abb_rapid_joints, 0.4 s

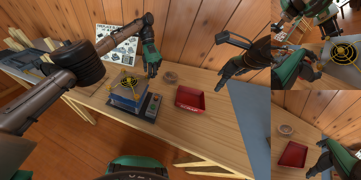R joints 84 81 -63 132 -119 97 -100, 441 -323 221, 0 0 -100, 82 -57 0, 96, tips 15 -12 123, 21 106 124, 4 106 125, -13 107 122, -28 104 102. L joints 97 -7 -77 28 111 -112 -113, 525 -31 181, 1 0 -100, 91 42 1, 39, tips 15 -20 124, 23 -74 125, 6 -74 125, -10 -40 66, -21 -39 60. Torso joints 233. Base. Head 4 41. Camera 143 6 481, 65 5 -75, 7 -100 -1
T_ROB_R: MoveAbsJ [83.9,81.0,-62.6,131.6,-119.5,96.8,-100.5], vmax, fine, tool0;
T_ROB_R: g_MoveTo 96.0;
T_ROB_R: Set_thumb [15.0,-12.0,123.1];
T_ROB_R: Set_index [21.1,105.6,124.2];
T_ROB_R: Set_middle [4.0,106.2,125.3];
T_ROB_R: Set_ring [-12.5,106.7,121.6];
T_ROB_R: Set_little [-28.1,104.4,102.2];
T_ROB_L: MoveAbsJ [97.0,-6.8,-76.8,27.6,111.3,-112.5,-113.4], vmax, fine, tool0;
T_ROB_L: g_MoveTo 39.4;
T_ROB_L: Set_thumb [14.8,-19.7,124.0];
T_ROB_L: Set_index [23.5,-74.0,125.2];
T_ROB_L: Set_middle [5.9,-74.3,124.8];
T_ROB_L: Set_ring [-9.7,-40.0,65.8];
T_ROB_L: Set_little [-21.5,-38.9,59.9];
Set_torso [233.1];
Set_base [0.0,0.0,0.0];
Set_head [4.0,41.1];

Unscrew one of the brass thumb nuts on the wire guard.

T_ROB_R: MoveAbsJ [84.0,80.9,-62.5,131.6,-119.5,96.9,-100.5], vmax, fine, tool0;
T_ROB_L: MoveAbsJ [97.2,-6.5,-82.9,27.6,116.3,-110.2,-115.0], vmax, fine, tool0;
T_ROB_L: g_MoveTo 39.7;
T_ROB_L: Set_thumb [14.7,-19.6,124.0];
T_ROB_L: Set_index [23.4,-74.1,125.1];
T_ROB_L: Set_middle [5.8,-74.5,124.9];
T_ROB_L: Set_ring [-10.1,-40.2,65.9];
T_ROB_L: Set_little [-21.3,-38.9,60.0];
Set_base [0.1,0.0,0.0];
